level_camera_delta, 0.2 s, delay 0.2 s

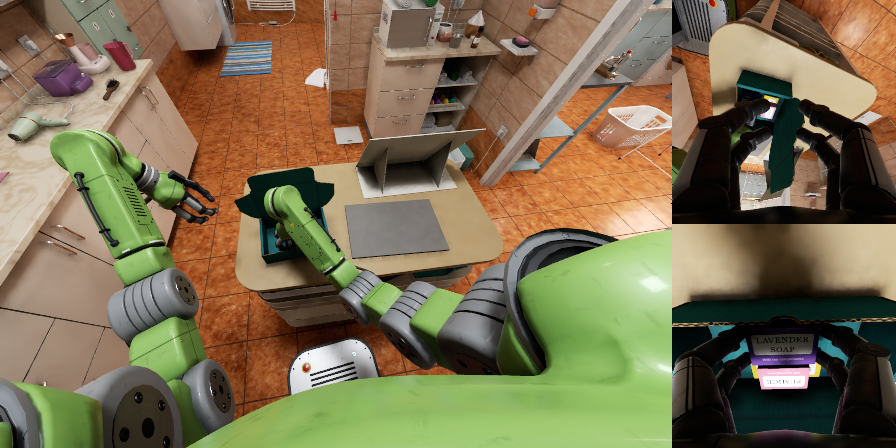R -138 699 380, -2 100 9, -97 0 -23, 73, tips 19 -46 147, 18 43 147, -18 43 147, -18 -46 147. L -364 508 382, 34 92 19, -49 1 87, 29, tips 19 23 146, 18 -23 147, -18 -23 146, -18 23 146. Base. Head -14 57. Camera 1605, 0 84 54, 100 0 0

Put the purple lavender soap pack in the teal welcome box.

R500500500500500500513t500494500i500508500m500508500r500494500 L500500500500500500501t500500500i500500499m500500500r500501499 B500500500
